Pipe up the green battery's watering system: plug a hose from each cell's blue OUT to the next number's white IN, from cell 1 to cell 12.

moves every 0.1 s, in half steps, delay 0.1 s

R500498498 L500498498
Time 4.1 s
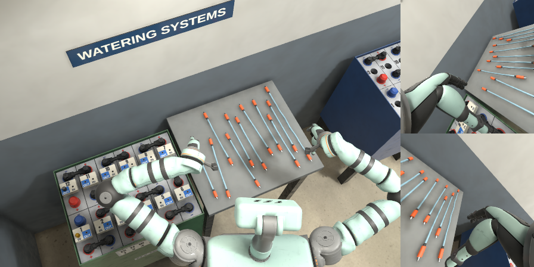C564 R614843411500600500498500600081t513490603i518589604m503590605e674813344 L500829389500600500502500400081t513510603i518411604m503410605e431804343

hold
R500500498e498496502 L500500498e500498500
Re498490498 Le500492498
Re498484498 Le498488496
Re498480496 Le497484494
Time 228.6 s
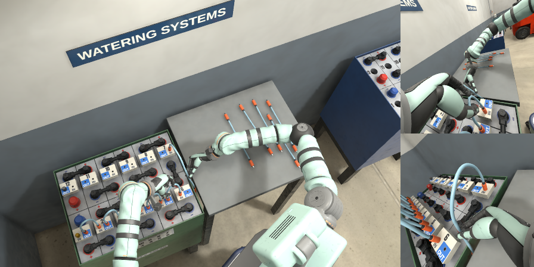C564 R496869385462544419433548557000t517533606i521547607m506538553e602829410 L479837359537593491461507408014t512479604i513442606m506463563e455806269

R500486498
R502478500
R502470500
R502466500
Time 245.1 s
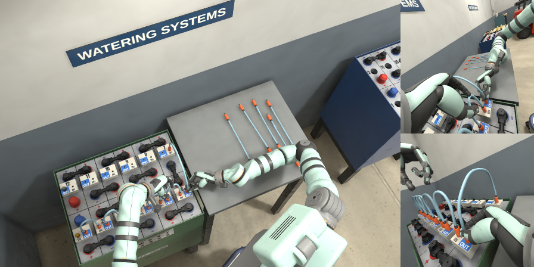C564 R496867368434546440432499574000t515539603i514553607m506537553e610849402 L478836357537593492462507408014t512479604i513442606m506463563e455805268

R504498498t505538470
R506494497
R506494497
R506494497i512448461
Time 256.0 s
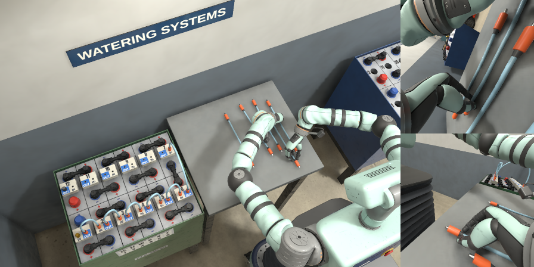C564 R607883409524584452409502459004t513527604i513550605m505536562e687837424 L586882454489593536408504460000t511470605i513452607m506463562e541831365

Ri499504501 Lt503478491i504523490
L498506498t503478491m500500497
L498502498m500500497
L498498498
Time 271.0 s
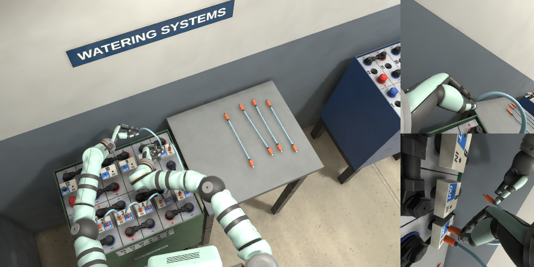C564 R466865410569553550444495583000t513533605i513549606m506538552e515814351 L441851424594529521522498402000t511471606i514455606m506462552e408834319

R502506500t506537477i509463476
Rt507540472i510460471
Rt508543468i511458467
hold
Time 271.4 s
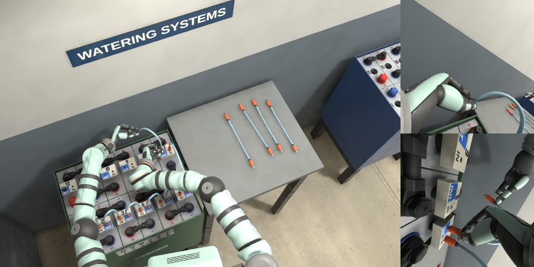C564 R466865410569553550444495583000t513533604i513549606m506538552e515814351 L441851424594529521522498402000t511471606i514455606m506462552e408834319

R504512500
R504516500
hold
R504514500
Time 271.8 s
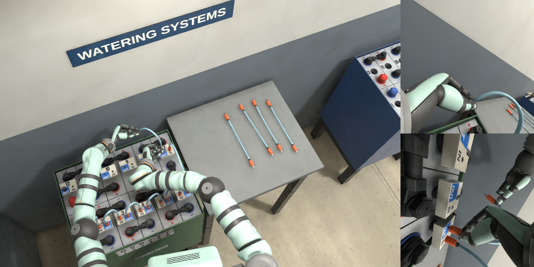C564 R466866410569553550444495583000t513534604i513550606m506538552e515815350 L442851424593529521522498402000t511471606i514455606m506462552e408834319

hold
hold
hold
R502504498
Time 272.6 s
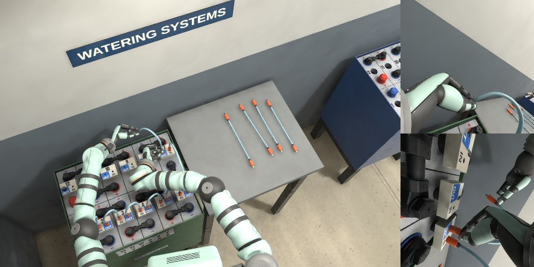C564 R466866410569553549444495583000t513534604i513550606m506538552e515814351 L442851425594529521522498402000t511471606i514455606m506462552e408835319

R502492496t507540472i510459470
Rt505535479i508463477m500500499
Rt504529484i507469483
Rt504528485i506469484
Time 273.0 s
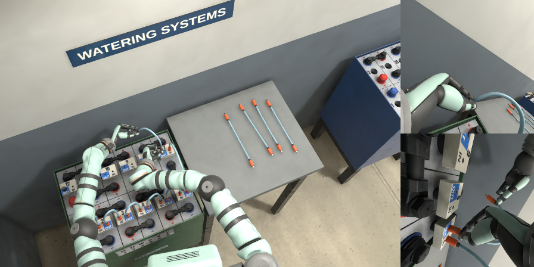C564 R466866410569553549444496583000t513534604i513550606m506538552e515813351 L442851425594529521522498402000t511471606i514455606m506462552e407835319

Rt504533481i507466480
Rt505534479i508465478m500500501
R502494498t503527486i505472485
R500494500t501509496i502489495m500499504
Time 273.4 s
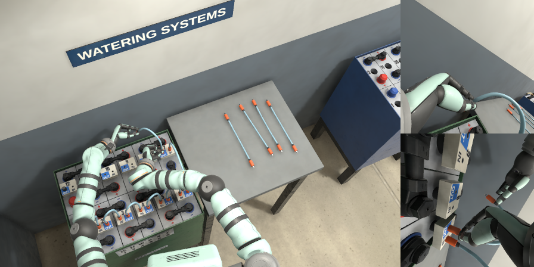C564 R466866410569553549444496583000t513533605i513549606m506538552e515813351 L441851425594529521522498402000t511471606i514455606m506462552e407835319

R498492496502498500500t500496499i500501499m500498509
R493490491t499494500i499503500m500499506
R489484485500496500500t499495500i499504500
R484480477i499503500m500500502
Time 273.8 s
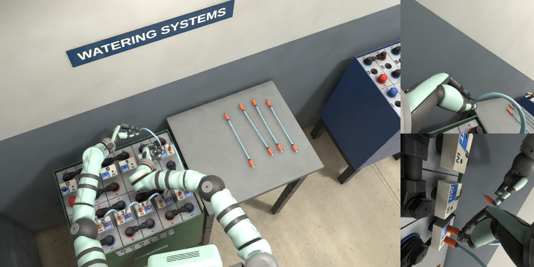C564 R464865409568553551443495582002t513529604i513550605m506537559e515812351 L442851425594529521522498402000t511471606i514455606m506462552e407835319

R481472474500494500500t500499500i500501500 L501496490500500502500
R483464473500494500500 L500496480500500504500e475498486
R491458473500496502500m499500502 L503494468499500506500
R498452476 L506494457497500510500
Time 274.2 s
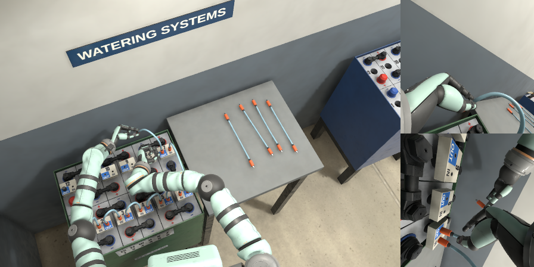C564 R460858404566553553440495580005t513527604i513552605m506536561e515807351 L442851422593531521522499402000t511471606i514455606m506462552e401834315

R504448482 L511496451497500512500t505469486i506528485
R511444485 L521498448497502514500
R515436485e510456503 L535514448498502518500t506465482i507532481
R517430484500502500500e512454501 L544530452498502520500t506461479i508536477
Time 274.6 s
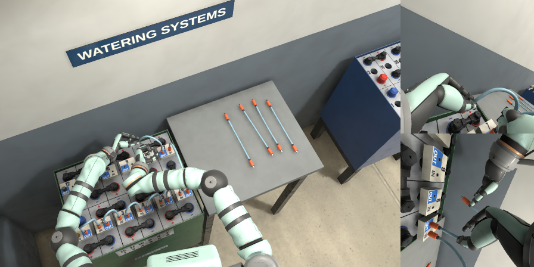C564 R461849401565553554439495579005t513527604i513552605m505536562e518802352 L443851413590539520523499403000t511470606i514455606m506462552e391831310

R517436484 L541534464498502516500t506462479
R513448489500502500500 L534532479497502512500t505469485i506529484
R509462493 L523524488497500508500t504472488i505526487
R507470493 L513514493498500504500
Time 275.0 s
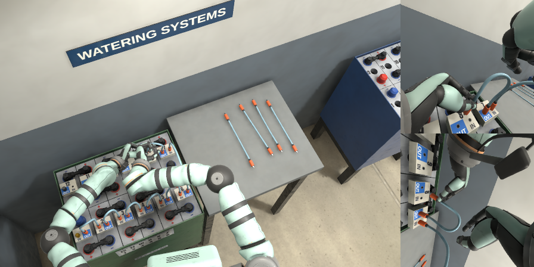C564 R464835398565554553440494580005t513527604i513552605m505536562e521793352 L451859406584550519522500402000t511470606i514455606m506462552e388822309

R505478493 L508506495t504473489i505525488
R504486496 Lt503478492i503519492m500500501
Lt502484495i502514495m500500502
L504496498t502487496i502511496m500501503
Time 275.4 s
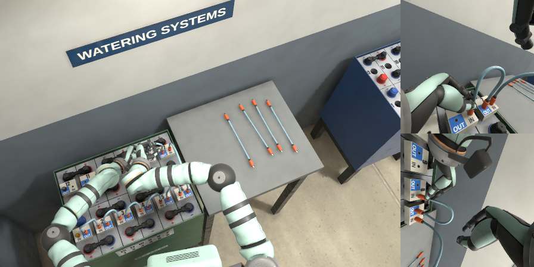C564 R464831397566553553440494580005t513527604i513552605m505536562e522790352 L452862405584551519522500402000t511471606i514455606m506462553e389821310

Lm500501504
hold
hold
hold
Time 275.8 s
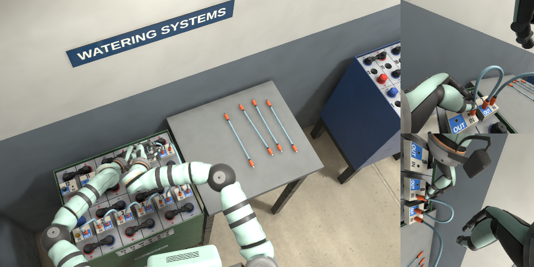C564 R464831397566553553440495580005t513527604i513552605m505536562e522790352 L452862405584552519522500402000t512472606i515456606m506463556e389821310

R506496495 L506496495m500500502
L508496497
hold
R504496498
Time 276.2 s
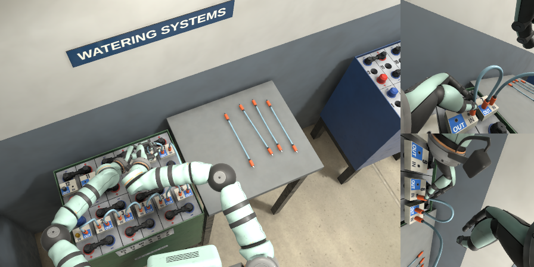C564 R464831397566553553440495580005t513527604i513552605m505536562e522790352 L453862405584551519522500402000t512472606i515456606m506463558e389821311

hold
hold
L498496502
L493494507
L496498502
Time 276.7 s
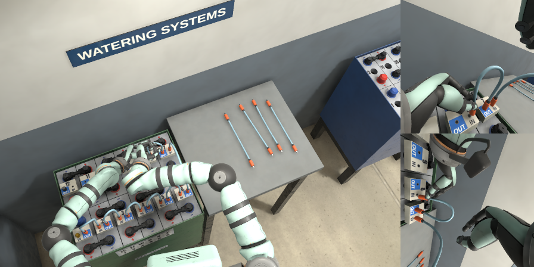C564 R464831397566553553440495580005t513527604i513552605m505536562e522790352 L451862407584552519522500402000t512472606i515456606m506463559e389823310

L502504498
L504508498
L504506498
L504502498
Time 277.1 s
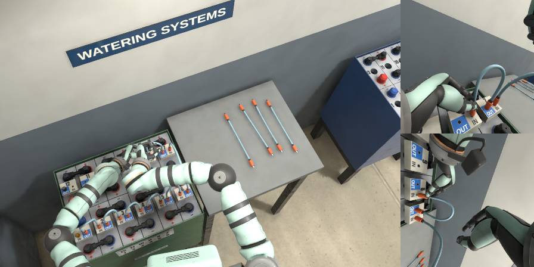C564 R464831397566553553440495580005t513527604i513552605m505536562e522790352 L451864407584551519522500402000t512472606i515456606m506463559e390825310

L506502497
L508502495
L510502495
L512504495500500502500
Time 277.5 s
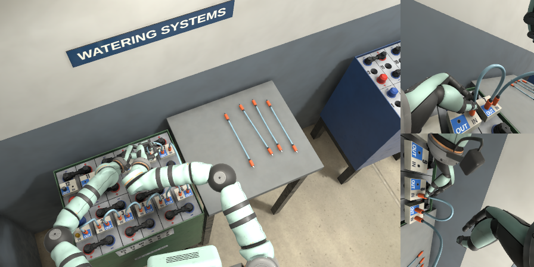C564 R464831397566553553440494580005t513527604i513552605m505536562e522790352 L451864407584551519522500402000t512472606i515457606m506463559e390826310

L514506495m500500501
L510506495
L508508497
L506508497
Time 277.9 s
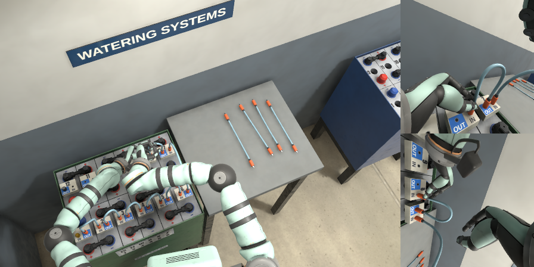C564 R464831397566553553440494580005t513527604i513552605m505536562e522790352 L453864406584551519522500403000t512472606i515457606m506463559e390825311

hold
Lt502484495i501511496
Lt502483495i501512496
Lt502481494i501513495m500500499
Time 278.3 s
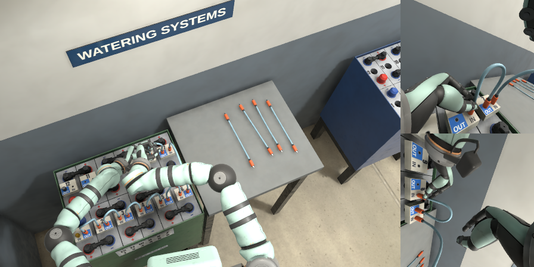C564 R464831397566553553440494580005t513527604i513552605m505536562e522790352 L453864406584551519522500403000t512472606i515457606m506463560e390825311

L506510497i502514494
L506512495t502480493i502516493
L506514495t503479493i503517493
L506516495t503478492i504519492
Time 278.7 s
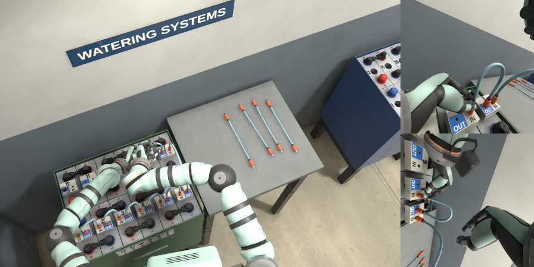C564 R465831397566553553440494580005t513527604i513552605m505536562e522790352 L452865406584551519522500403000t512471606i514455606m506463559e390826310

hold
Lt503476491i503520491m500500499
Lt503475490i504521490
Lt503474490i504522490
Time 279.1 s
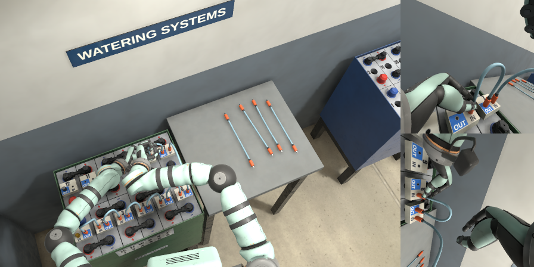C564 R465831397566553553440494580005t513527604i513552605m505536562e522790352 L452865406584551519522501403000t511471606i514456606m506463558e390826310

Lt503473489i504523489
L510516499t504472488i504524488m500500499
L512518499t504471487i504525487
Lt504470487
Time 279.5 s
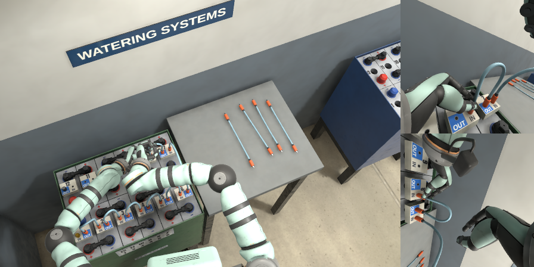C564 R465831397566553553440494580005t513527604i513552605m505536562e522790352 L453865406584551519522501403000t512472606i515456606m506463557e391826311

Lt504469486i505527486
L506518499t504468486i505527485
Lt504467485i505528484m500500499
Lt504468486i505526486
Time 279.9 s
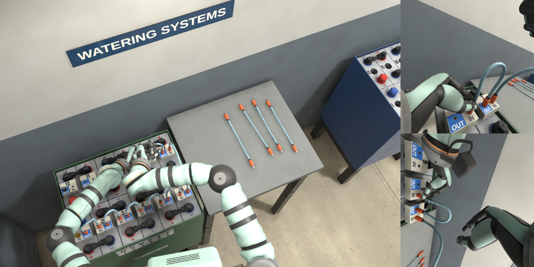C564 R465831397566553553440494580005t513527604i513552605m505536562e522790352 L453865406584551519522501403000t512472606i514457606m506463557e391827311

Lt504469487
L504520498t504468486
L502522500i505528485
Lt505467485i506528484
Lt504471488i504524488
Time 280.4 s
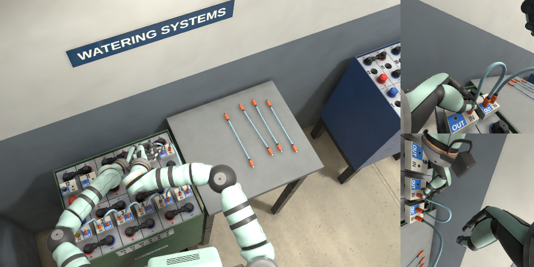C564 R465831397566553553440494580005t513527604i513552605m505536562e522790352 L453865406584551519522501403000t512472606i514457606m506463556e391828311

Lt503476492i503519492m500500501
Lt502482495i502513495
L504520498t502486496i501509497m500500502
L504520498
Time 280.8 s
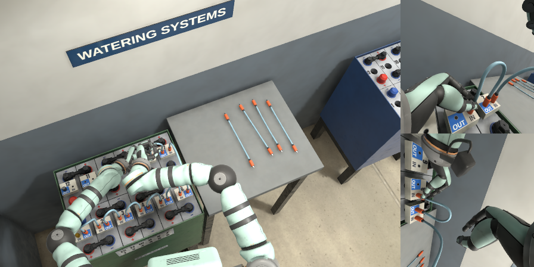C564 R465831397566553553440494580005t513527604i513552605m505536562e522790352 L453866406584551519522500403000t513472606i516457606m506463557e391828311

L502516496
hold
Lm500500501
hold
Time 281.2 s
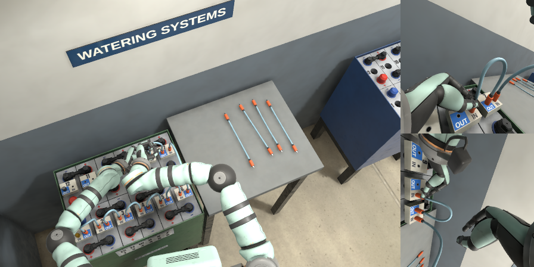C564 R464831397566553553440494580005t513527604i513552605m505536562e522790352 L452867406584551519522500403000t516471606i514457606m506463558e391828310

hold
L508506495
L508502495
L508498495
L508496495
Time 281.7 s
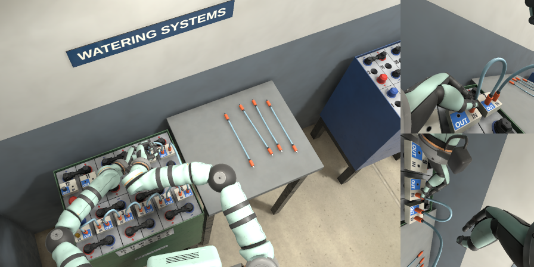C564 R464831397566553553440495580005t513527604i513552605m505536562e522790352 L452867406584551519522500403000t515470606i514456606m506463559e391828310

L508496495
hold
L508496495
hold
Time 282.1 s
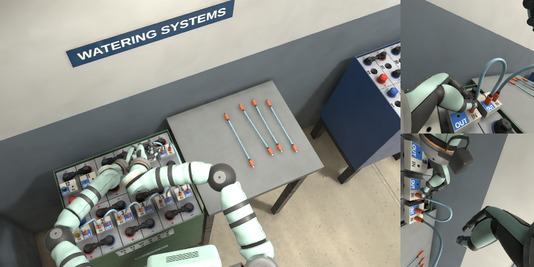C564 R464831397566553553440495580005t513527604i513552605m505536562e522790352 L452867406583552519522500402000t514470606i514456606m506463559e390826310

L508496495
hold
Lm500500501
L507496493t499492498i501506498
L507494491t499499499i500498500m500500502
R506498497 L501488492t499504499i499493499m500500503
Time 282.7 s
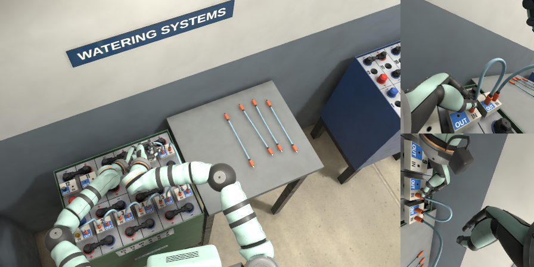C564 R464831397566553553440495580005t513527604i513552605m505536562e522790352 L452867406583552519522500402000t514468605i514456606m506463560e390826310

R508498497496498500500 L493480493t500506499i499492499
R510498497492496503500 L481466492i499493498
R512500497488492503500 L471452495t500503500i500496499
R514502499482488506500 L464442501505506510500i500499500
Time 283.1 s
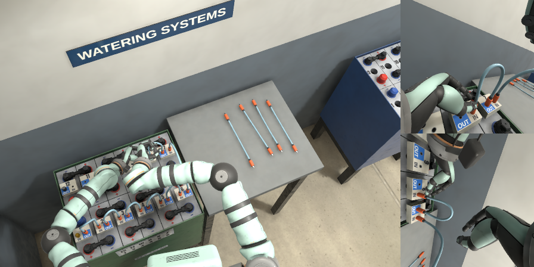C564 R465831397565555552439496579005t513527604i513552605m505536562e524789353 L450863405583552519522500402003t513472604i513449605m506463562e388824309

R516502500477488508500 L463436508510510519500i500500501
R518502500476488506500 L471442511512512523500
R518500500478488506500 L479450512512514523500
R516500500478488506500 L485458513512516523500i500501500
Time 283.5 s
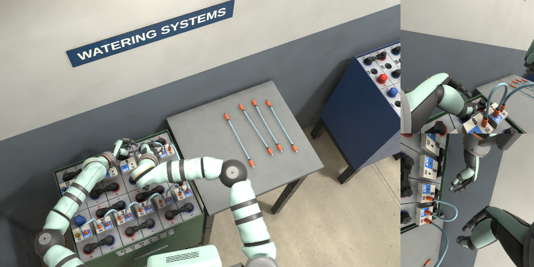C564 R468832397557566549432505573005t513527604i513552605m505536562e532789356 L441851406578560517515508402006t513474604i513447605m506463562e385820307

R514500499480488506500 L491464513514516525500
R512500499480488506500 L493470513514514525500
R512500501480490506500 L495474515512512525500
R512498499484492506500 L497482512510512521500
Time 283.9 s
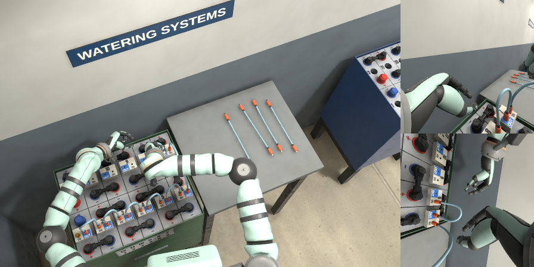C564 R470833397549576542424514564005t513527604i513552605m505536562e541791358 L437843410566574515500521402005t513474604i513448605m506463562e388818310

R510498499488492505500 L499488508508510515500
L500494504505504508500
R502496498498500500500
hold
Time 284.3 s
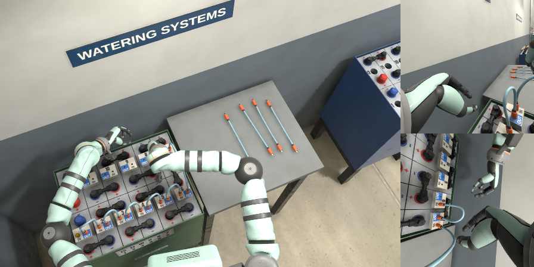C564 R472834398545580539421516559005t513527604i513552605m505536562e544792359 L437842412560579515492525404005t513474604i513448605m506463562e390817312

hold
hold
L504496498500500502500
B500498500
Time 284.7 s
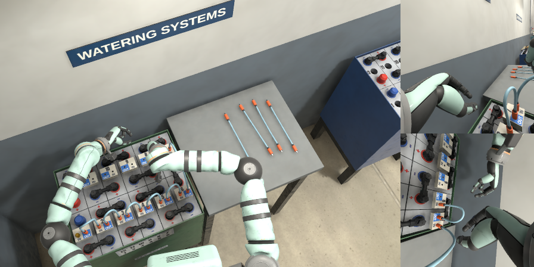C564 R471833397546580538421517559005t513527604i513552605m505536562e543792359 L437842412560579516492525404005t513474604i513448605m506463562e390817312

L502496496 B501492501
Le502496504 B502484502
B503475503
B504466504
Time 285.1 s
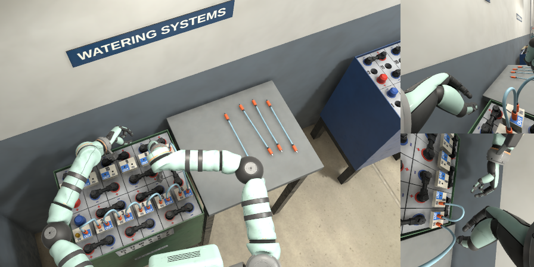C564 R474833399546580538421517559005t513527604i513552605m505536562e550792361 L440842413559579516492525404005t513474604i513448605m506463562e396816314

B505459506
B506452506
B507446506
B507442507
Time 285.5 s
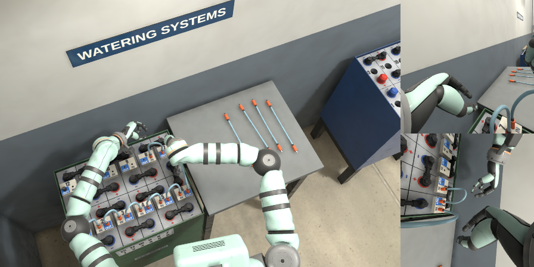C564 R491833406545580539420517558005t513527604i513552605m505536562e567792370 L456842420559579517494525403005t513474604i513448605m506463562e414816320

B508438508
B508434509
B508432509
B509432508
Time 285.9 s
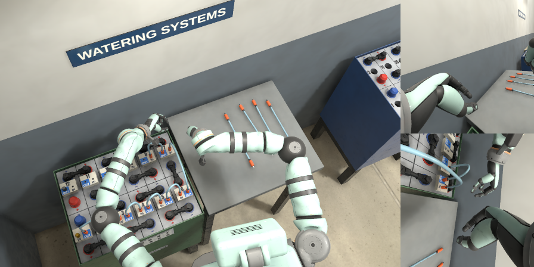C564 R513833416544580540419517556005t513527604i513552605m505536562e590792383 L478842429559579518496525403005t513474604i513448605m506463562e439816328

B509432508
B508434508
B508437508
B508440508
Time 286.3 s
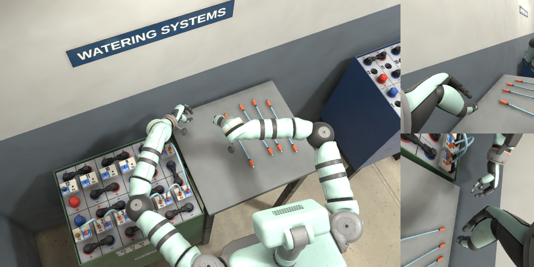C564 R534834427543581541417517554005t513527604i513552605m505536562e609792393 L499842439558579519498525403005t513474604i513448605m506463562e458816335

B507444507
B506450506
B505457505
B504464505
